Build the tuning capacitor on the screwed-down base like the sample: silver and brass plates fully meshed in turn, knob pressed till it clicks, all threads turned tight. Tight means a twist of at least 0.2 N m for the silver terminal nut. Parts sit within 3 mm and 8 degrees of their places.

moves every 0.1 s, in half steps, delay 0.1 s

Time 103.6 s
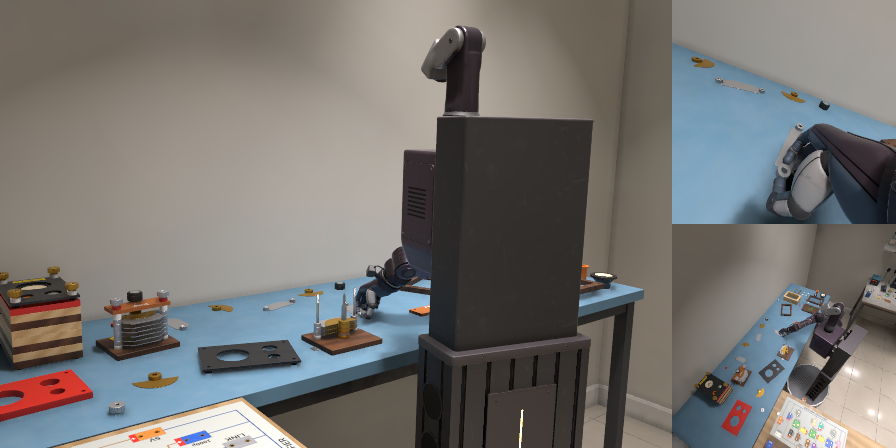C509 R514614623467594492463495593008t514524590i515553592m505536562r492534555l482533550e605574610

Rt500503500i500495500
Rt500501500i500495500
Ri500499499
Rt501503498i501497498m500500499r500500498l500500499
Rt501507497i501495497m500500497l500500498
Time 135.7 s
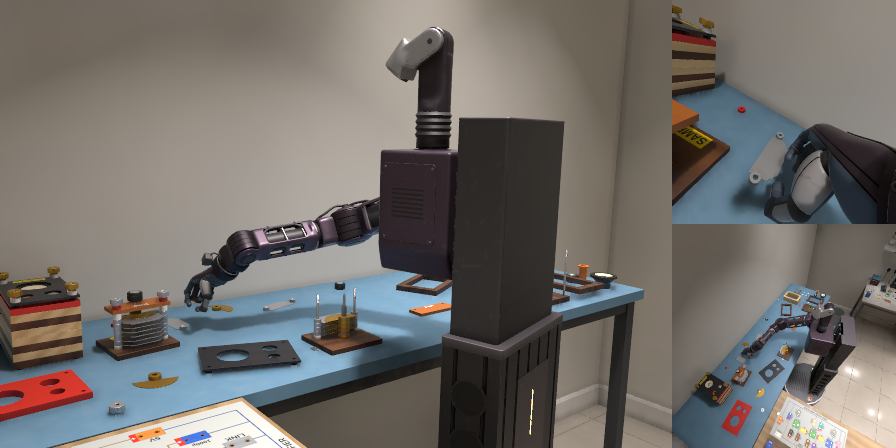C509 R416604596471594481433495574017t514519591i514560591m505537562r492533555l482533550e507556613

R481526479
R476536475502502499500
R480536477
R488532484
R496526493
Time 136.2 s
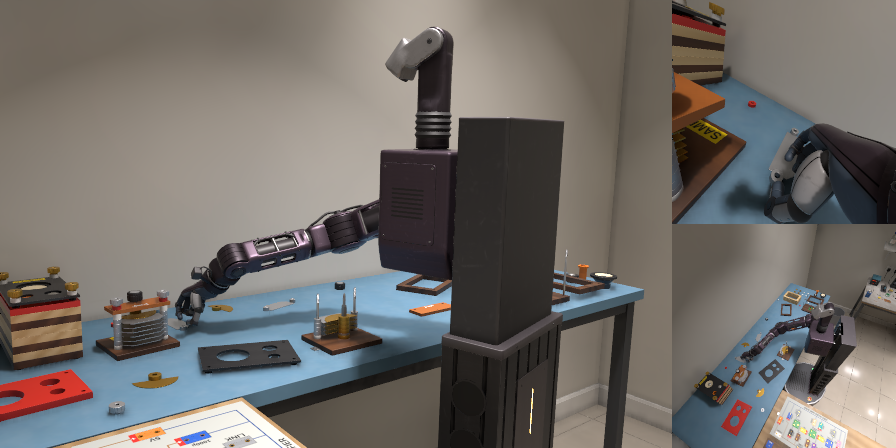C509 R411612591472594481434495575017t514519591i514560591m505537562r492533555l482533550e502559603

R499514498
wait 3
R502500499
hold
R504500500
hold
hold
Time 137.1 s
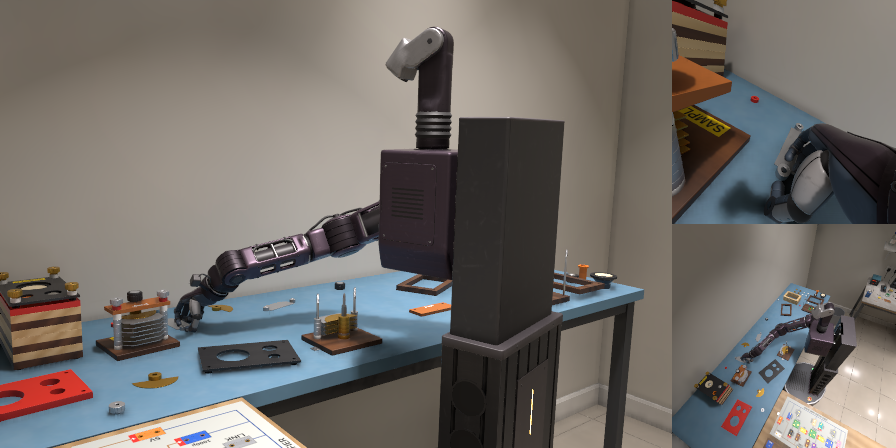C509 R411614591471594481434495575017t514519591i514560591m505537562r492533555l482533550e503560603

hold
Rt500505500i500495500
R499502498
hold
Ri501495500
Ri501495500
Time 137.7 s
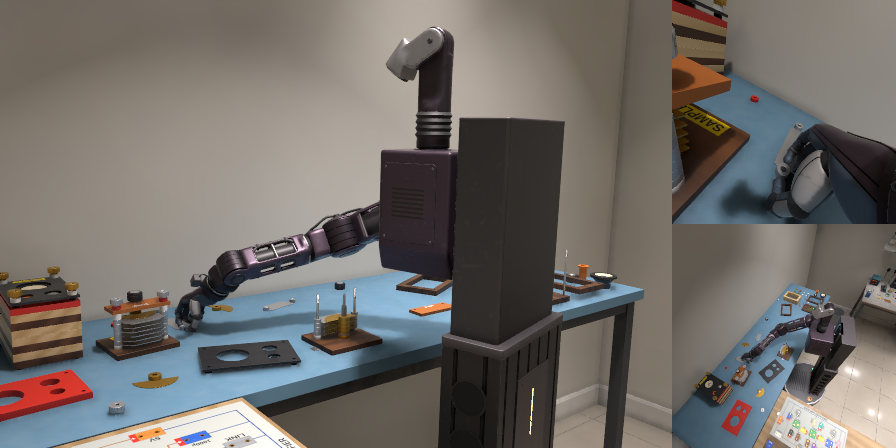C509 R411614591471594481434495575010t515523590i514555591m505536562r492533555l482533550e502560602

Rt500498500
Rt499496500i500495500
R502500499i500495500
hold
Ri501495500
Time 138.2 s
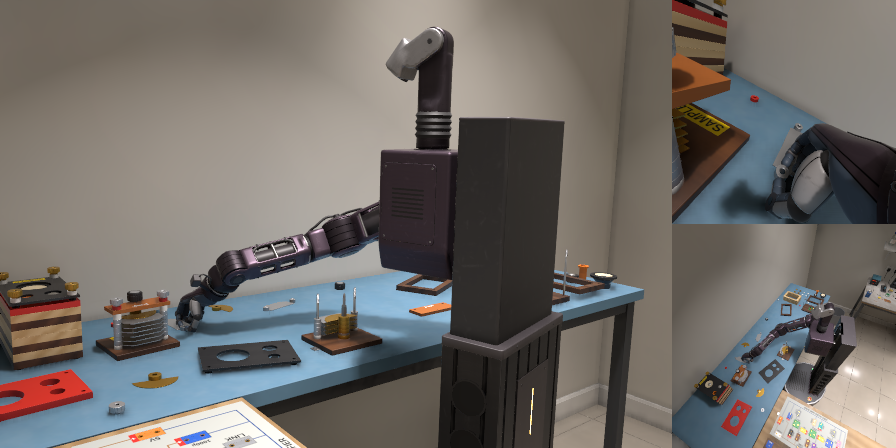C509 R411614591471594481434495575009t514521590i515548592m505536562r492533555l482533550e503560603

Ri501495500
Ri500499500
Rt500502500i500500499l501498499
hold
hold
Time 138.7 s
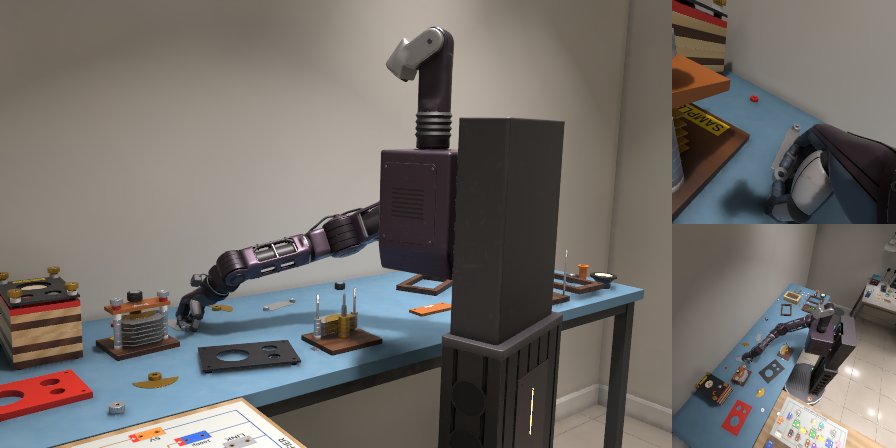C509 R411614591471594481434495575008t514521590i516546592m505536562r492533555l482532549e503560603

Rl501499500
Rt500499500
Rt500499500
Rl501499501
Rt500501500
hold
Rl500499501
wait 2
R499486498
R503474501500498500500e501484518
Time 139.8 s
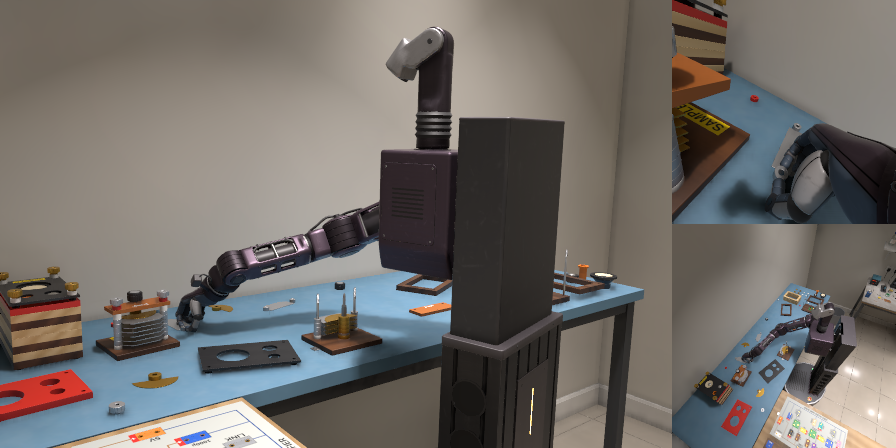C509 R411614591471594481434495575008t514521590i516547591m505536562r492533555l483529551e503560603

R519466505500492500500t499500500e515482542
R541470511500482500500e534488566
R576478518500466500500e565492594
R605488524500454500500e593490610
R622490526500446500500e608482608
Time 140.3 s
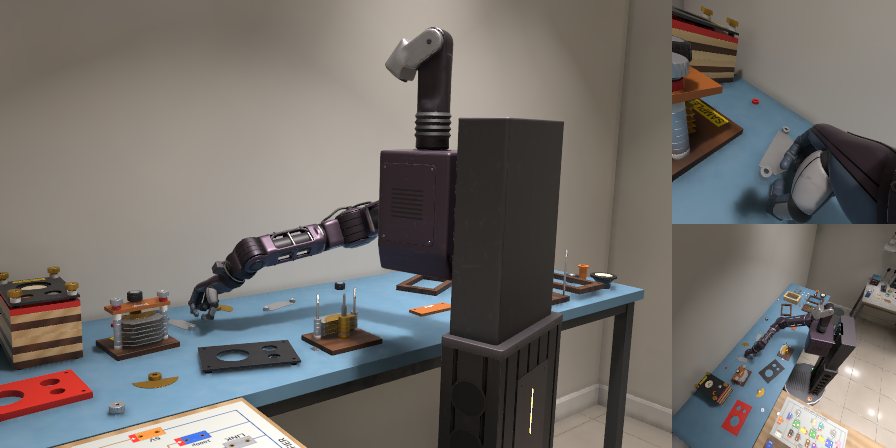C509 R425607595476594476419494558007t514521590i516546591m505536562r492533555l483529551e515557622

R624492522499442498500e610472596
R603494514499452498500e589468568
R576496507499464498500
R540498502499480498500
hold
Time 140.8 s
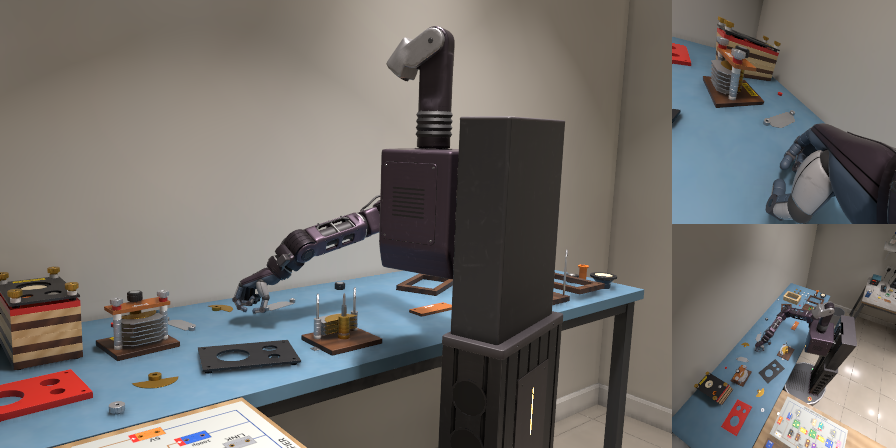C509 R449606598486594469404495526007t514521590i516546591m505536562r492533555l483529551e535550638

hold
hold
hold
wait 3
R476494495500510500500t500498500i498514500l500503500
R450490494500522500500
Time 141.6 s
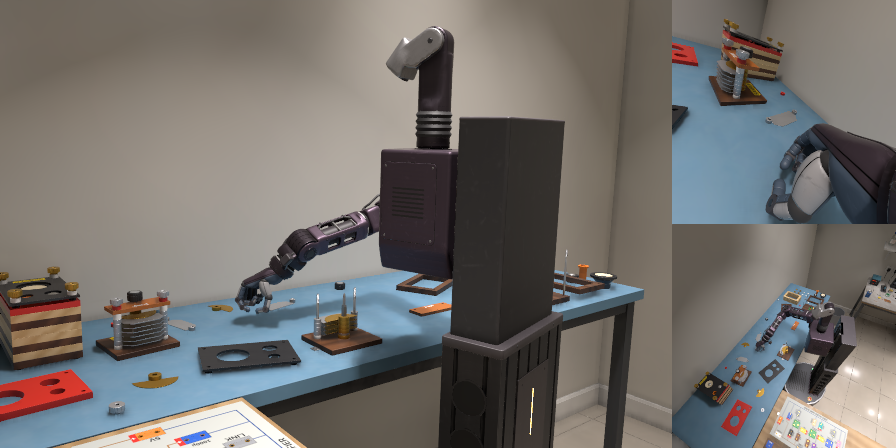C509 R448606598487594469404495526008t514521590i516546591m505536562r492533555l483529551e533551637

R421486491500534500500
R402482490501544502500i499504500l500501500
R406484490501542502500l499501500
R422490490501536502500e432502443
R448500491501524502500
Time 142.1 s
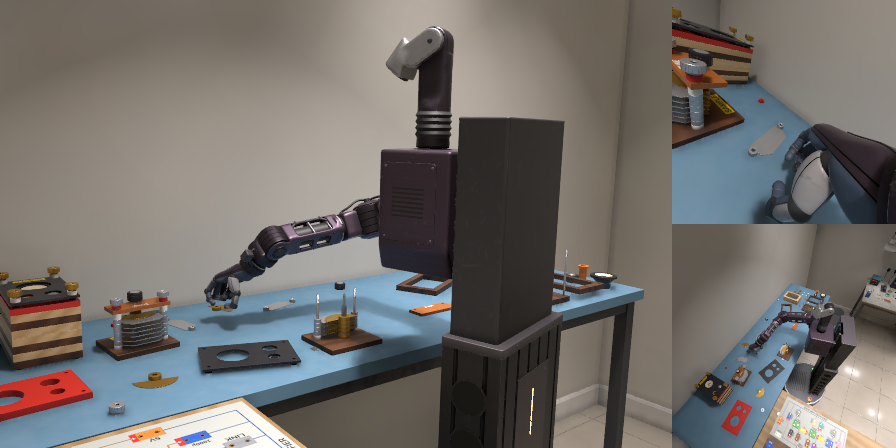C509 R426603597477594474417495555016t513519590i514560591m505536562r492533555l482532551e515553624

R470508492501516502500
Rl500500499
hold
hold
hold
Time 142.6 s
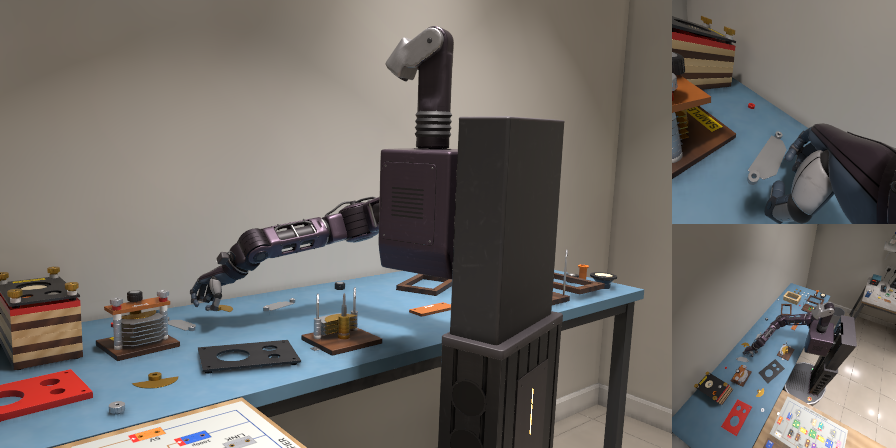C509 R421604596474594477423495563016t513519590i514560591m505536562r492533555l482532550e512554620

R489514485
R480528474
R477536469
R482536473
R488532484
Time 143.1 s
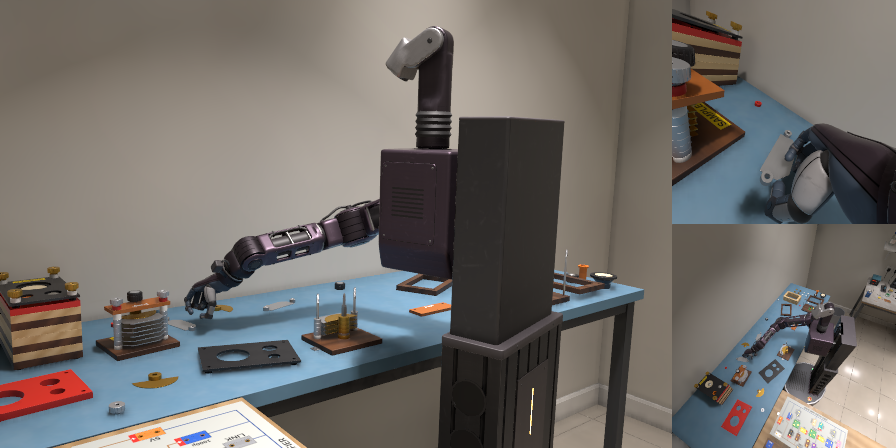C509 R417610592474594476422495563016t513519590i514560591m505536562r492533555l482532550e508558613

R495528491500500500500
R501516497
hold
hold
hold
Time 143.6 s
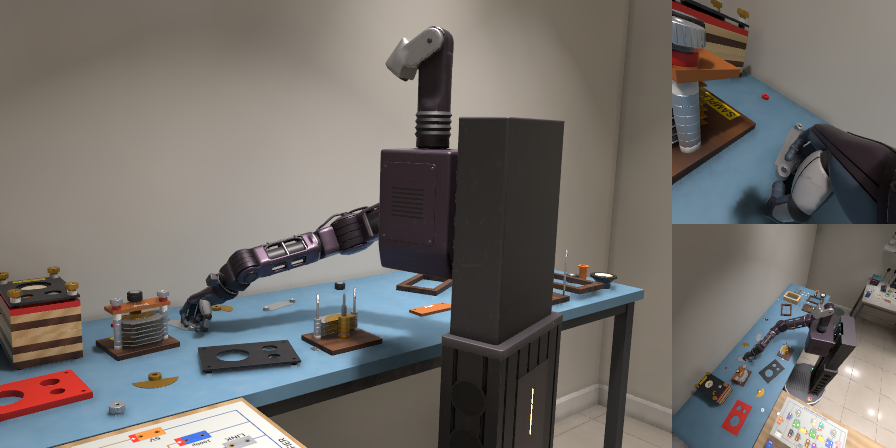C509 R416614590475594477422495563016t514519590i514560591m505536562r492533555l482532550e507560610

R501500497t501505500i501495500
R499502498
hold
Ri500495500
hold
R502500499t500501500i500496500
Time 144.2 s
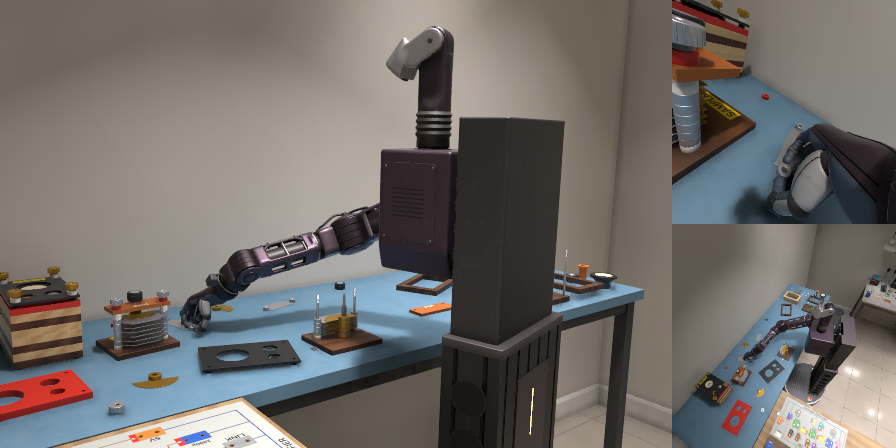C509 R416614590474594476422495563008t515524590i515554591m505536562r492533555l482532550e507560610

Rt500502500i501496500
Rt500503500i501495500
Rt500499500i500499500
Rt500501499i500499499
Rt500504498i500496498m500500498r500500498l501501498
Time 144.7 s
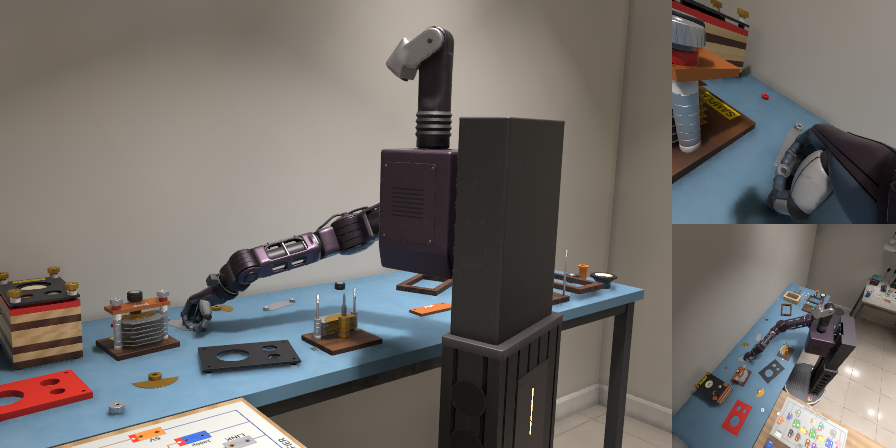C509 R416614590474594477423495563006t515524590i515551592m505536562r492533555l482532550e507560610

Rt501507497i501495497m501500497
Rt500506498l502499499
hold
hold
Rl501499500
hold
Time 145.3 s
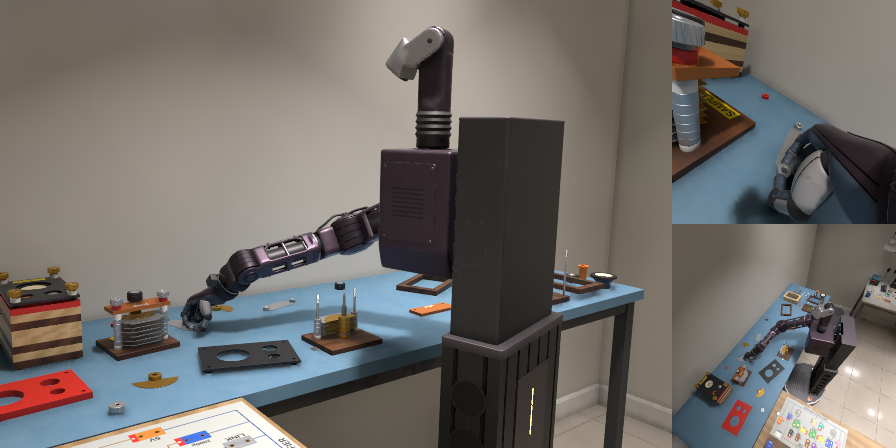C509 R416615590475594477423495563005t515526590i515550591m506536559r492533553l484531548e507560610

hold
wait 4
R501486497
R503472498
R518462503500492500500e511476535
R539458512500482500500
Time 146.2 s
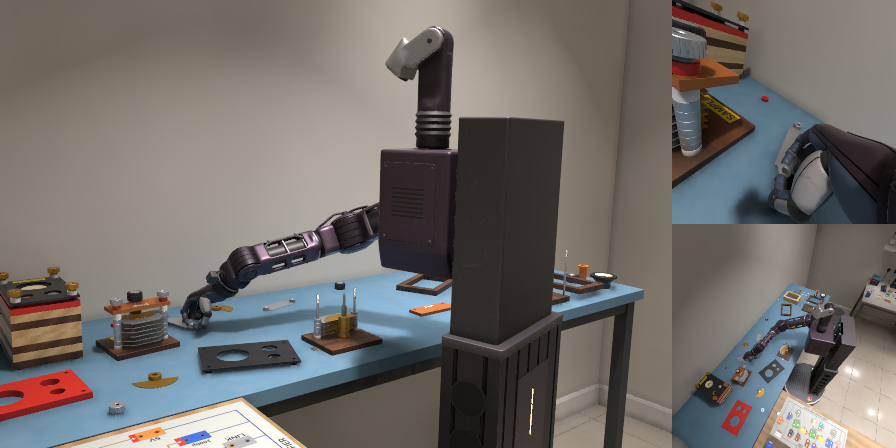C509 R416612590475594476423495563005t514526590i516550591m506536559r492533553l484531548e507559611

R571458519500470500500
R600460525500458500500
R618460523500450500500
R623458520499446498500e603442588
R623456516499446498500e599430574
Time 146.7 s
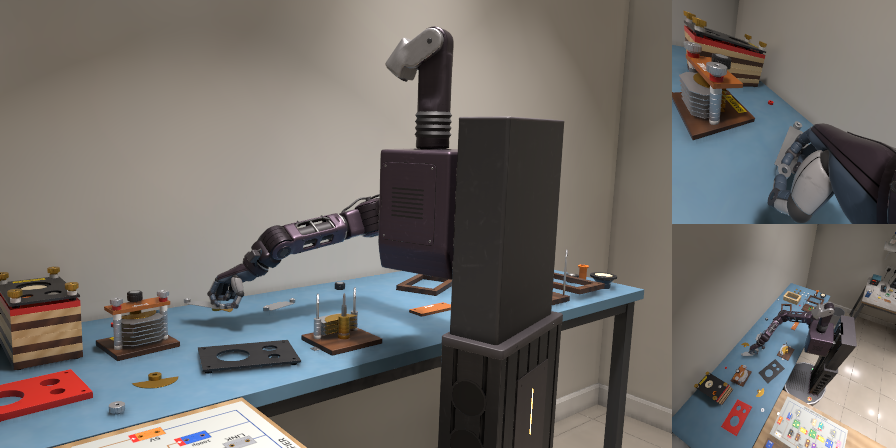C509 R439600596483594470406494534005t514526590i516550591m506536559r492533553l484531548e530548636

R625456512499446498500e597428559
R624456506499446498500e596428546
R624456502499444498500
R625456496499444498500
R625456492500444500500
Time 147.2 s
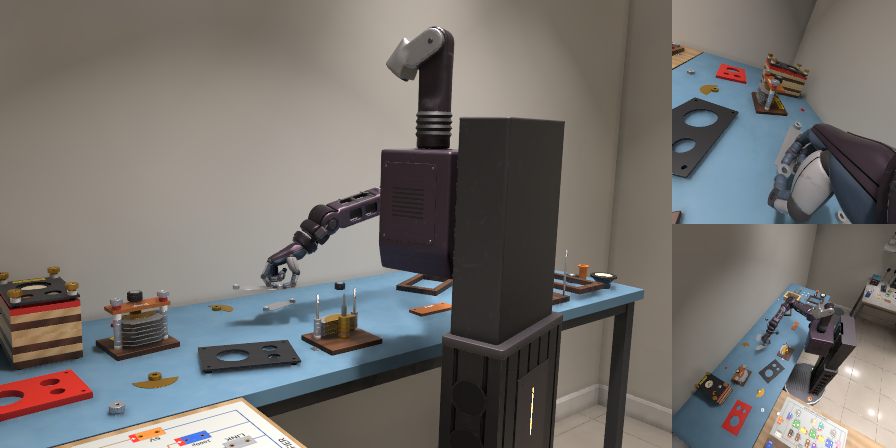C509 R472589598500594466401495486005t514526590i516550591m506536559r492533553l484531548e555531647

R622456486499444498500
R615458483499446498500
R592466483499456498500
R566476487499468498500
R534486491499482498500
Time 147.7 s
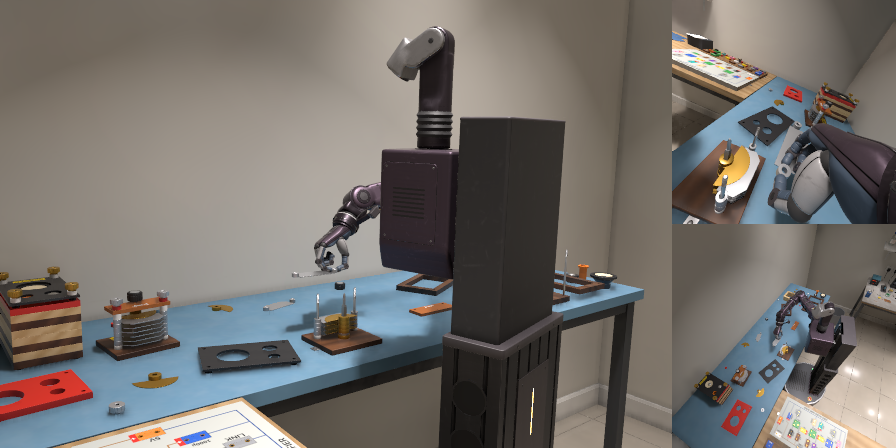C509 R501579595514594469416495446005t514526590i516550591m506536559r492533553l484531548e574528648

hold
R501500497
hold
B499500500
B491502501
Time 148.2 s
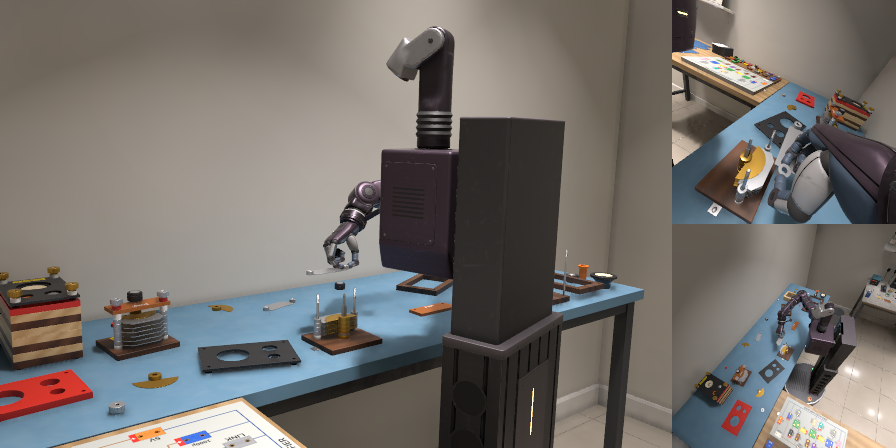C509 R504578595516594470419495441005t514526590i516550591m506536559r492533553l484531548e575528647

B480506503
B473508505
B477507504
hold
hold
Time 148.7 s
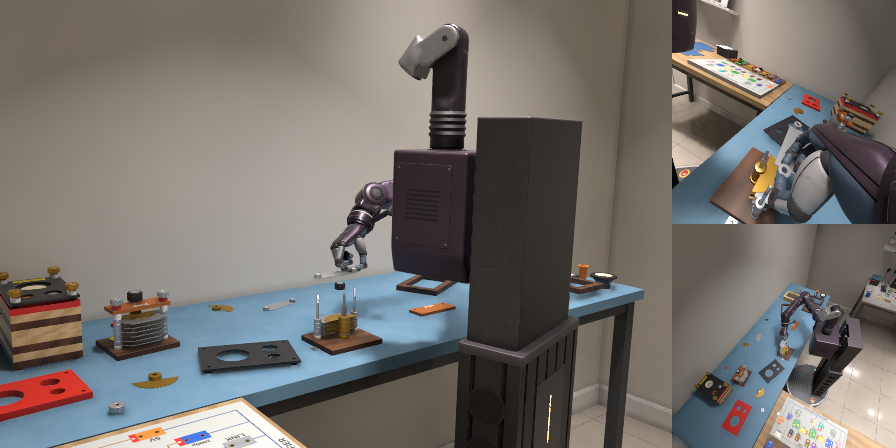C509 R510578584516594470420495440005t514526590i516550591m506536559r492533553l484531548e579528639

hold
hold
hold
hold
hold
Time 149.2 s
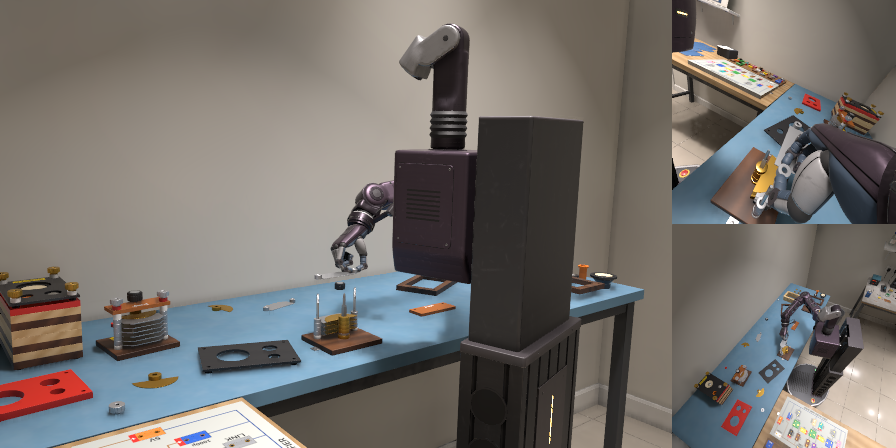C509 R509578586517594470420495441005t514526590i516550591m506536559r492533553l484531548e579528640

hold
hold
hold
R501520497
R503540498
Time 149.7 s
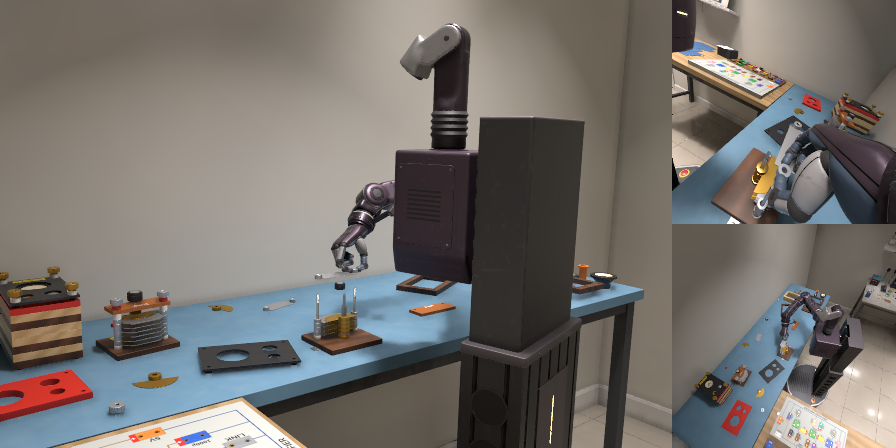C509 R509579586517594470420495441005t514526590i516550591m506536559r492533553l484531548e579529640

R503532498
hold
hold
hold
R499502498504506502500
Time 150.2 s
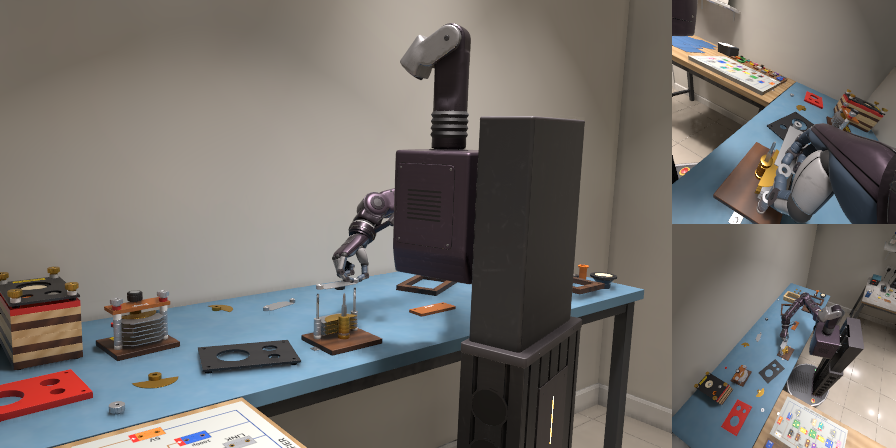C509 R509584586517594470420495441005t514526590i516550591m506536559r492533553l484531548e579531640

R499506498506510503500
R499510498505508501500
R498516497
R498520497
R499520498
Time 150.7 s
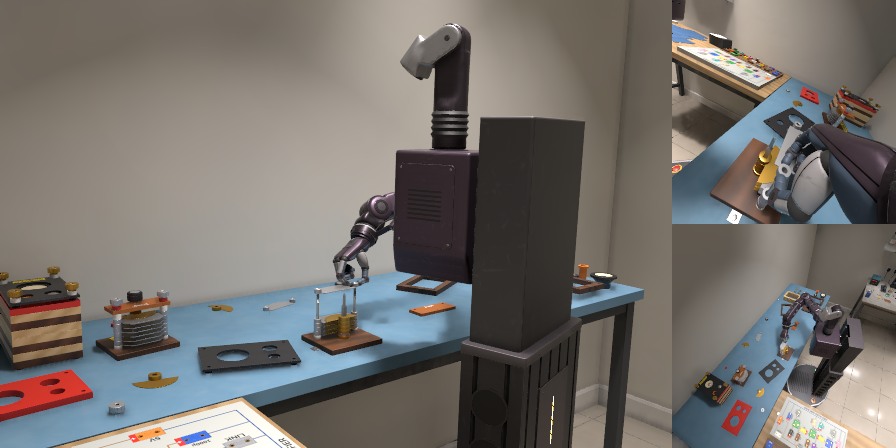C509 R509587586514595472417496445005t514526590i516550591m506536559r492533553l484531548e579531639

R499514498
hold
hold
hold
R499524498
R499548498
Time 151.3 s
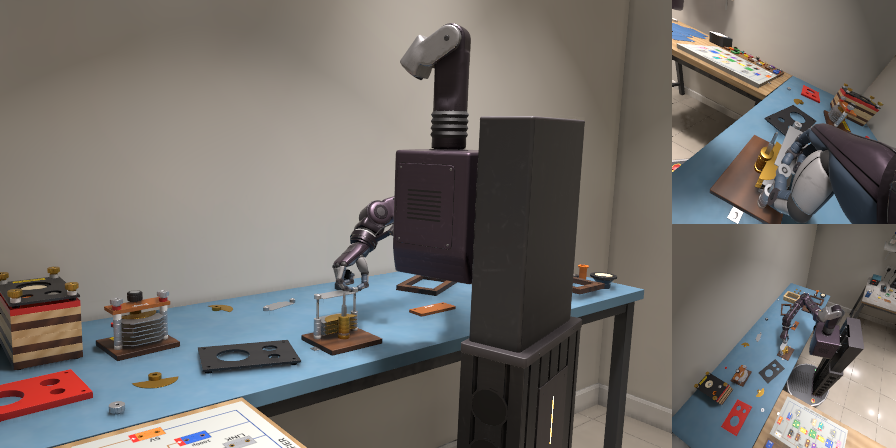C509 R509590586514595472417496444005t514526590i516550591m506536559r492533553l484531548e579533639

R499556498l500499501
R501546497
R501526497
Rl500499501
R499500498
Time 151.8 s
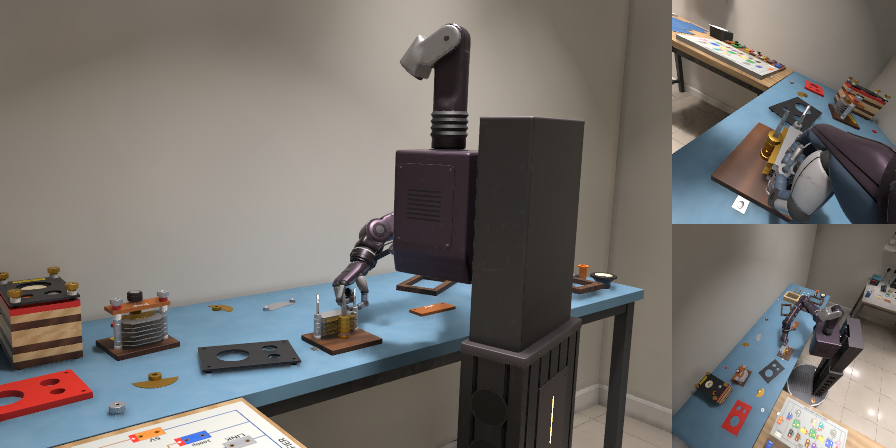C509 R509600586514595472417496444005t514526590i516550591m506536559r492533553l483530549e577538639

hold
R499500498t500504498i500496498
Rt500501499i500499499
R499502498t500499500i500501500
R499500498t500496500i500503500
Rt500494500i500505500e497490502
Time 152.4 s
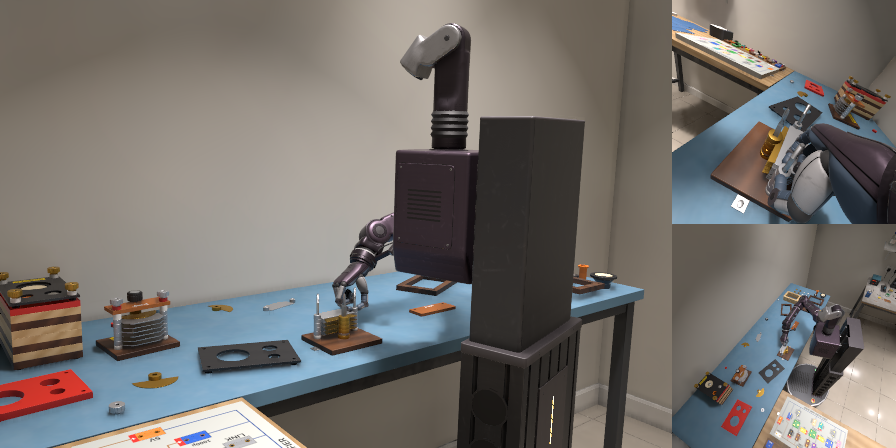C509 R509601586514595472417496444007t514525590i515552591m506536559r492533553l483529550e577538639

R499498498t499492501i499508500m500500501r500500501l500501500
R499492498t500497501i499506501m500500502l500502499
R501474497m499500503
R501452497t500501500r499500501l500502500
R501424497
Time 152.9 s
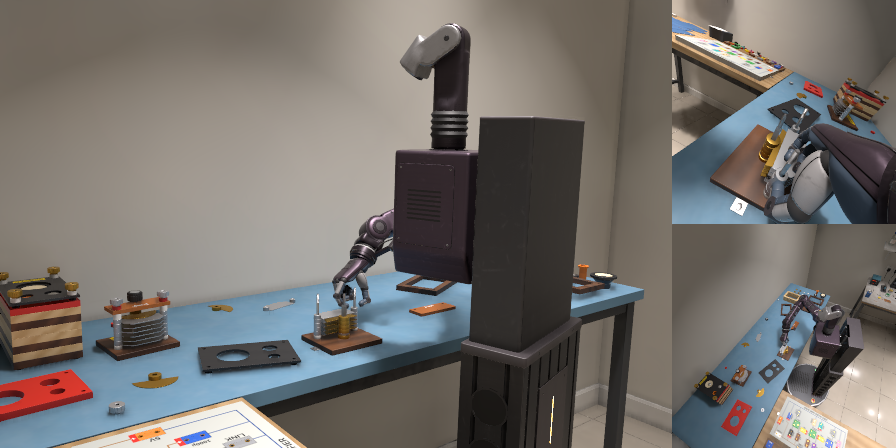C509 R509597586514595472417496445016t514519591i514559592m505536562r492533554l483531549e577535639

R499408498
R499416498r500501501
R499438498
R501468497
Rl500501500
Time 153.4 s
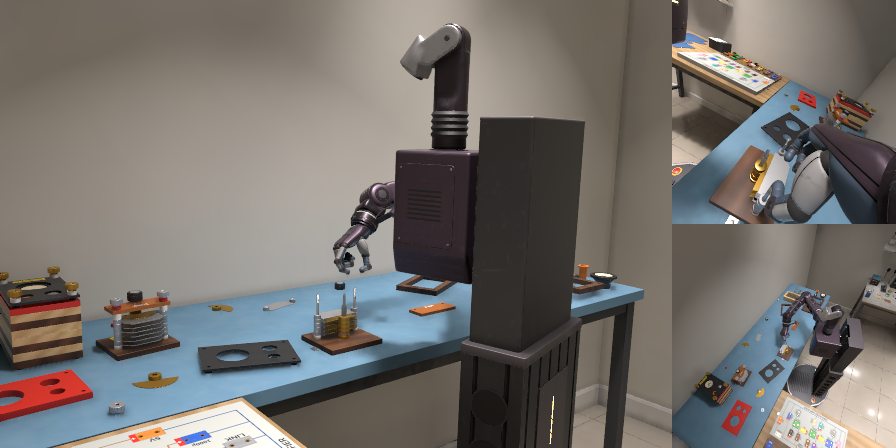C509 R509578586514595472417496444016t514519590i514559592m505536562r492534556l483532550e581528639

hold
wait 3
R496500498
hold
hold
hold
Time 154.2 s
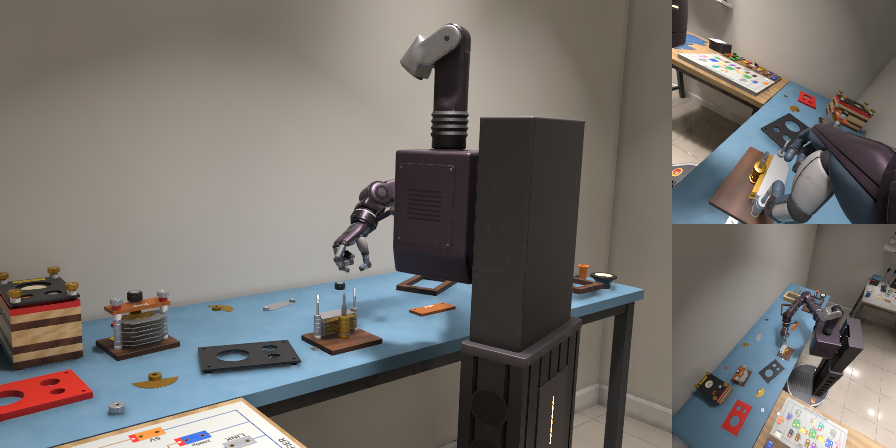C509 R509578586514595472417496444016t514519590i514559592m505536562r492534556l482533550e580528639

hold
Rt500498503i500503504m500500503
Rt500491510i500513511m499504519
Rt500479514i503523513m499521536
Rt501475510i504524508m501542537
Rt499480503i504513502m503549524
Rt499489499i503507499m501533508
Rt498495499m500518501
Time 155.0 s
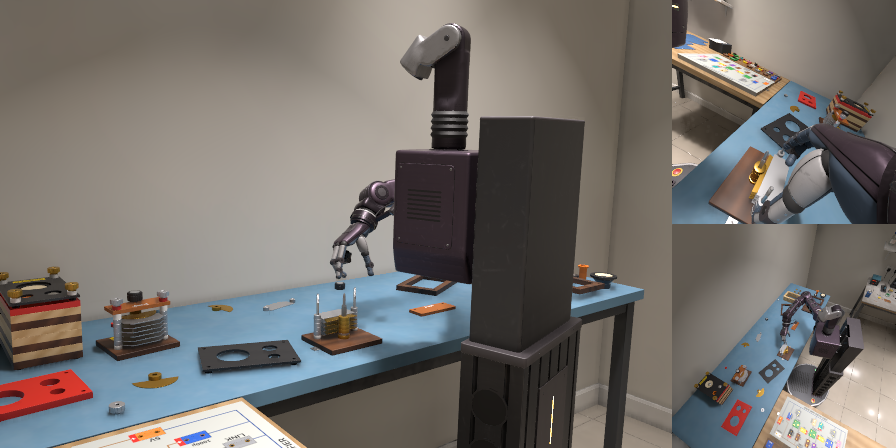C509 R509578586514595472417496444077t514493604i518586605m506579605r492534556l482533550e580528639

hold
Ri501500500 B501500500
B508498500
B521494500
B536490500
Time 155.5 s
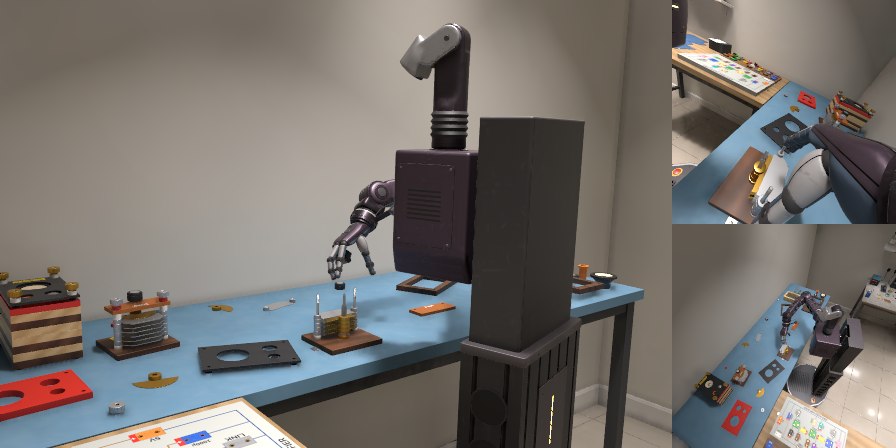C509 R508577587514595472417496444081t513490603i520589604m505590605r492534556l482533550e578528643

B547487500
B551486500
B547487500
B535491500
B520495500
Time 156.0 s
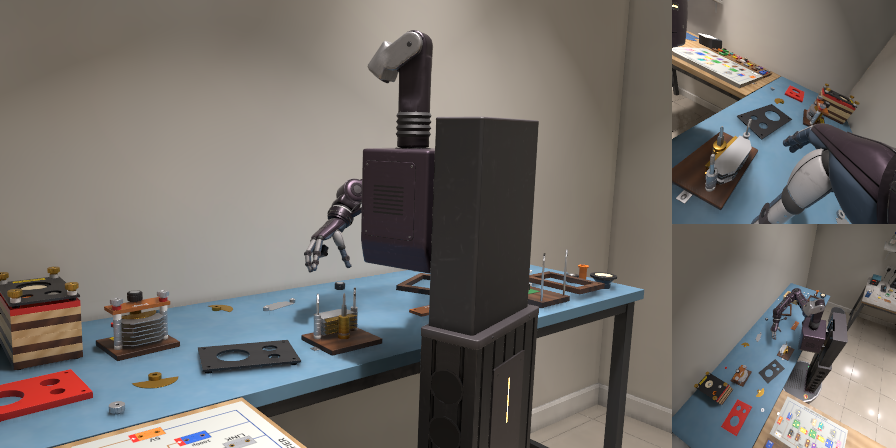C509 R492578609514595472417496445081t512490603i520589604m505590605r492534556l482533550e564528662

hold
hold
hold
hold
hold
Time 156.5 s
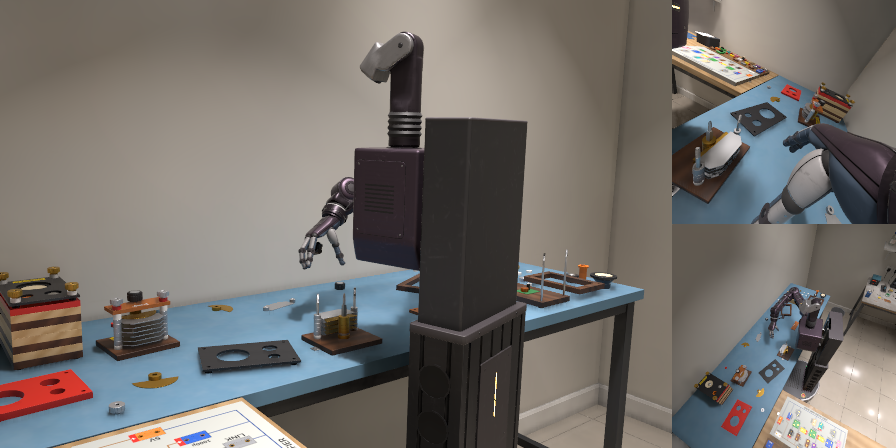C509 R492578610514595472417496444081t513490603i520589604m505590605r492534556l482533550e563528663

hold
hold
hold
R473506506503500501500t500511501i500486501m500488500
R444514518506500503500
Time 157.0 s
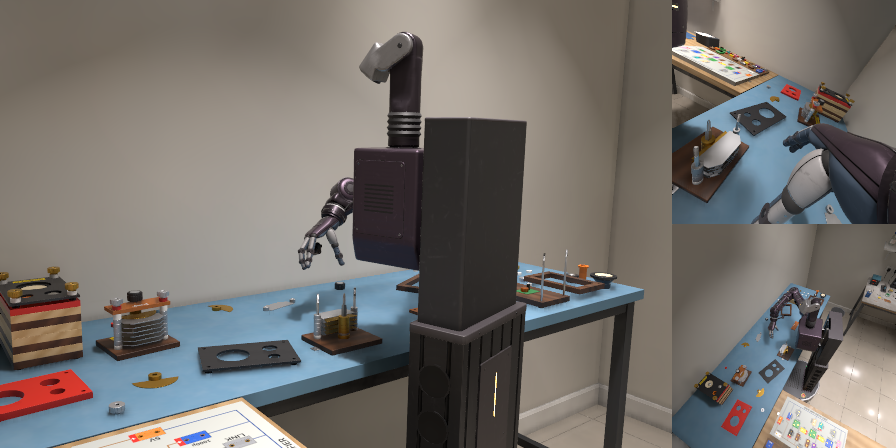C509 R491578610514595472417496445081t513490603i520589604m505589605r492534556l482533550e561528664

R412524527510498506500t500514501i500488500m500489500
R391530535513498506500t500511500i500490500m500488500
R378534537516498507500t500512500i500489500m500488500e398508494
R375534539517500509500t500510500i500495500m500488500
R375532539517500509500t500504500i500495500m500495500
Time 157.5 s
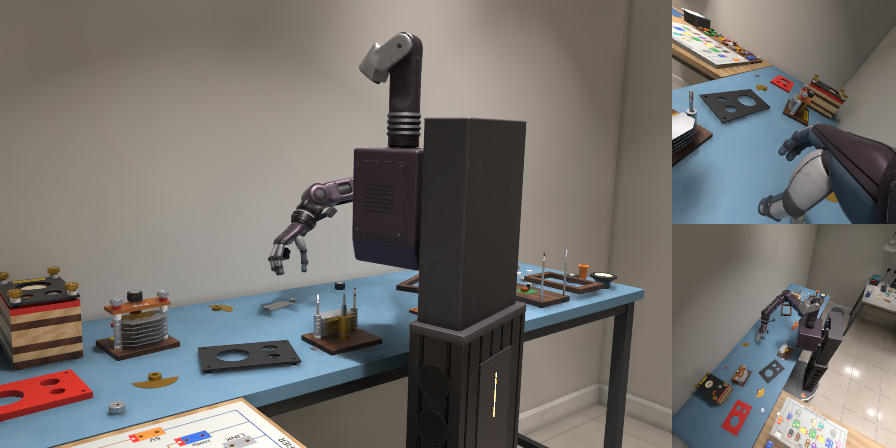C509 R465585619510598482418498443046t513509605i520567606m505569606r492534556l482533550e537531663

R375534539515500510500t500503500m500497500
R376534537515498510500t500503499i500496499m500498499e401524460
R377534536517498509500t501516497i499491499m500491498r500500498l500500499e399524449
R387532532516500507500t500505499i500497499m500497499r500500499l500499500e404526442
R401530529514500508500t500498501i500502501m500502501r500499500l500500501e417528439
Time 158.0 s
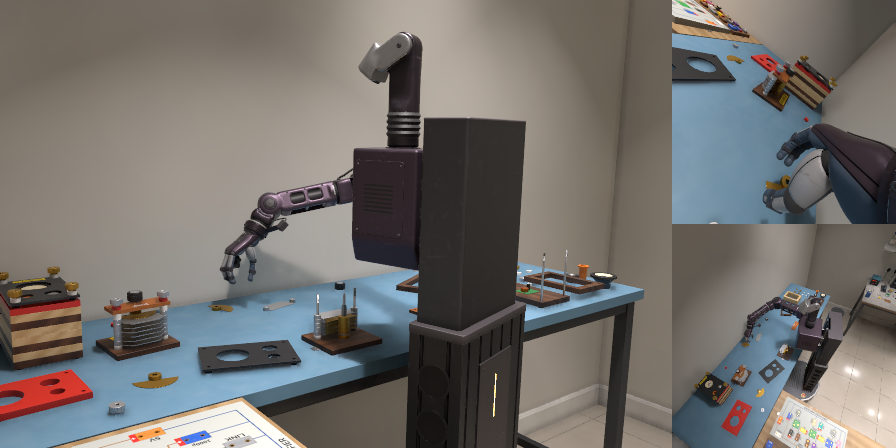C509 R432594630504600494419500441027t513520603i520560605m505560604r492534555l482533549e510538651

R433528520r500500501l500500501e439524450
R462526510506500503500
R484516504t500498500i500501500m500501500
hold
hold
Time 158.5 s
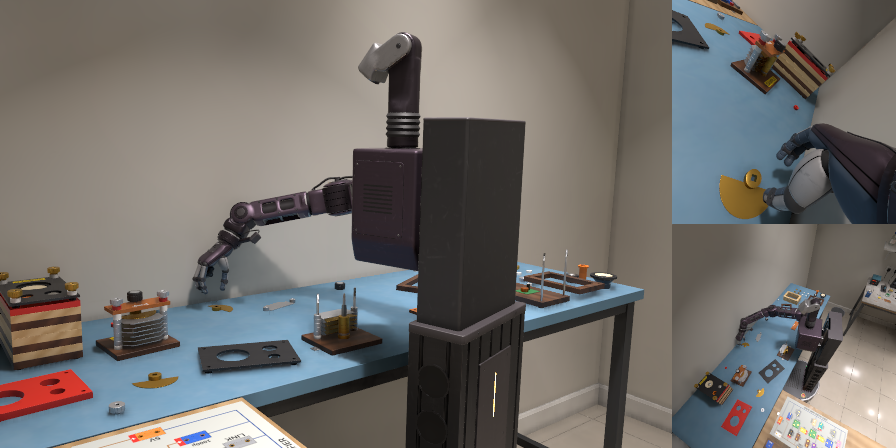C509 R420600634501600500419500441036t513515605i520564606m505564605r492534556l482533550e501542643

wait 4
R501498497
hold
hold
R506514490
R512530484501500502500
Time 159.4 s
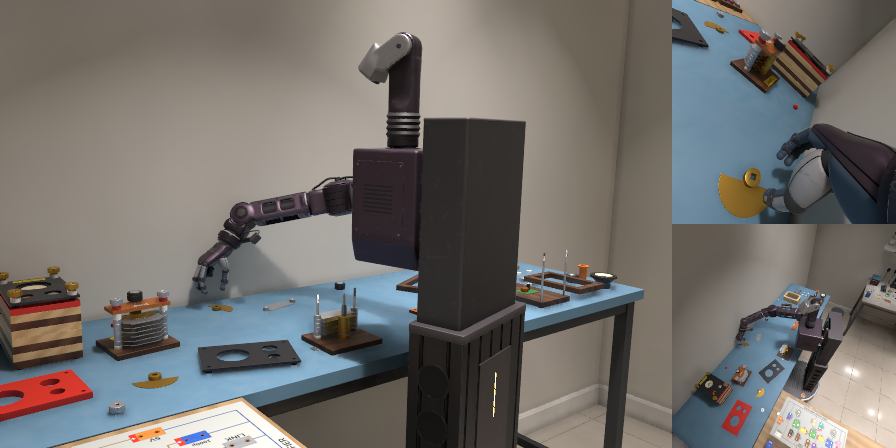C509 R420601634500600500419500441037t513515604i520564606m505564605r492534556l482533550e501542643

R513538483
R509536488
R505532493
R501524495
R501514497
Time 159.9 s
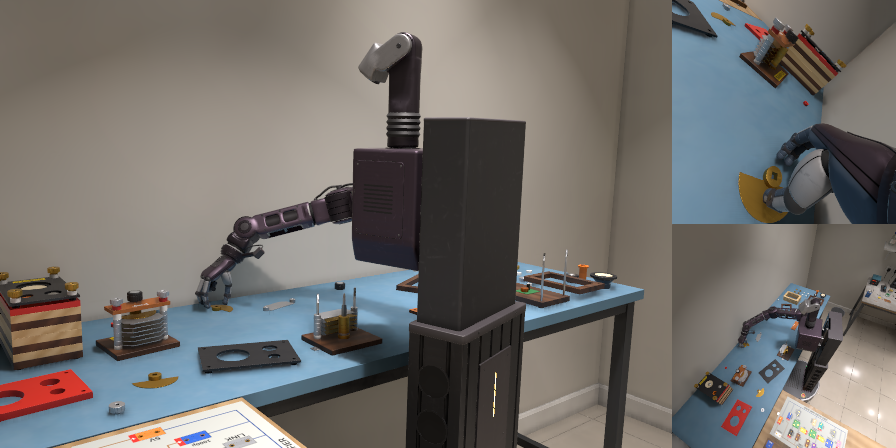C509 R422610631500600500419500441037t513515604i520564606m505564605r492534556l482533550e503548643

hold
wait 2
Rt500505500i500494500m500495500
hold
Ri500494500m500495500
R501500497t500505500i500494500m500495500
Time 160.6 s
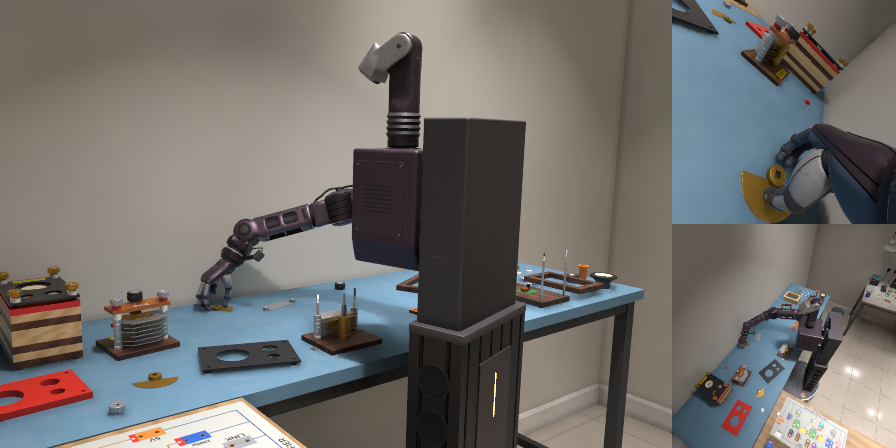C509 R422611631500600500419500441029t513518605i520559606m505560605r492534556l482533550e502548642

Ri500494500m500495500
Rt500504500i500494500m500495500
Rt500505500i500495500m500495500
Rt500505500i500499499m500495500
Rt500502499i500496499m500499499
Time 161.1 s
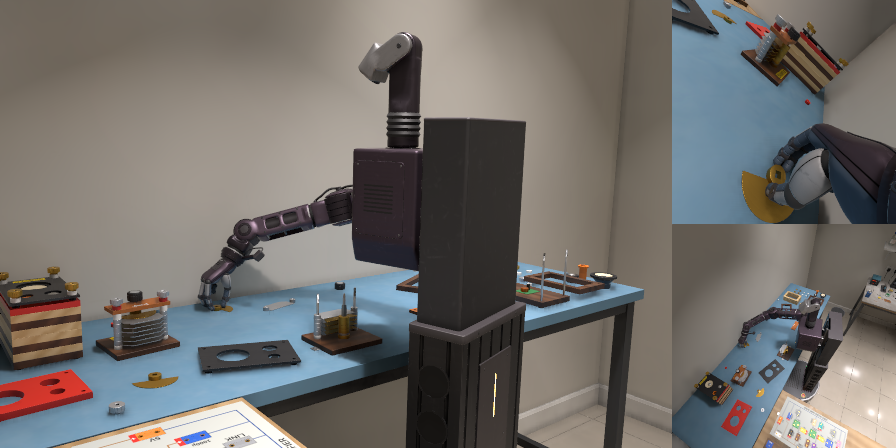C509 R422611631500600500419500441020t513521605i520553606m505554606r492534556l482533550e502548642

Rt500506498i499494498m500497498r500500499l500500499
Rt501511497i499492498m500495497r500500497l500500498
Rt501513497i498492498m500494498l501500498
Rl501500498
Rr500500498l501501498
Rr500500498
hold
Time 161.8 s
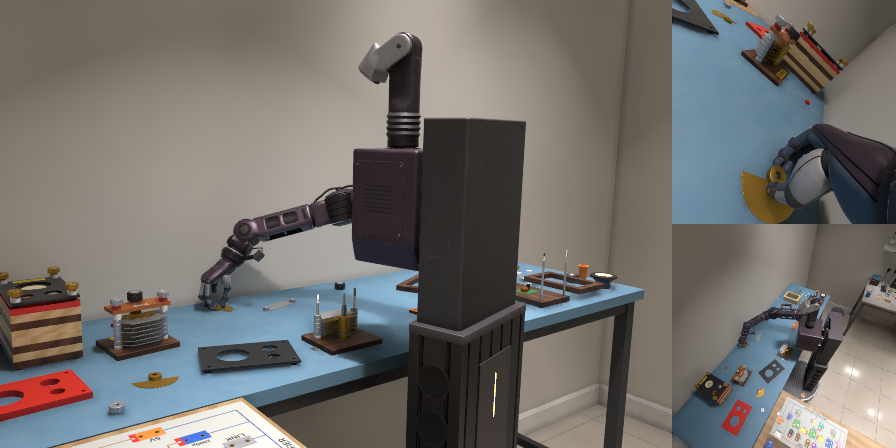C509 R422611631500600500419500441018t513522604i520552606m505553605r492534551l482534546e503548642

Rr500500498l500500498
Ri499494498l501499500
hold
hold
Rl501499501
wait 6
R501488497
R502474496
R509462488500494500500
